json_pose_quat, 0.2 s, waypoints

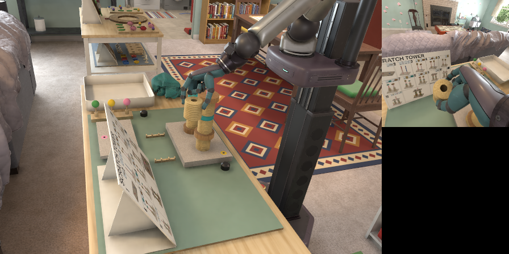R 565 225 329, 31 36 -88, 77 -64 1, 34, tips 15 14 124, 15 80 125, 7 45 62, -10 42 56, -22 42 51. Base. Camera 881 1063 773, -30 -81 -51, -95 31 8
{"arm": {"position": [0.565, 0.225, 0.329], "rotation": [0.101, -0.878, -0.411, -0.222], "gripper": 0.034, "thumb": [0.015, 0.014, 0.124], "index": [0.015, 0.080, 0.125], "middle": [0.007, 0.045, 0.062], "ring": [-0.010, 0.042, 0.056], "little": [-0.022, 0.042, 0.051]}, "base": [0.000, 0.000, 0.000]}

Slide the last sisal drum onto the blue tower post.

{"arm": {"position": [0.545, 0.171, 0.354], "rotation": [0.102, -0.882, -0.405, -0.220], "gripper": 0.018, "thumb": [0.016, 0.027, 0.122], "index": [0.017, 0.066, 0.123], "middle": [0.007, 0.045, 0.063], "ring": [-0.010, 0.041, 0.057]}}
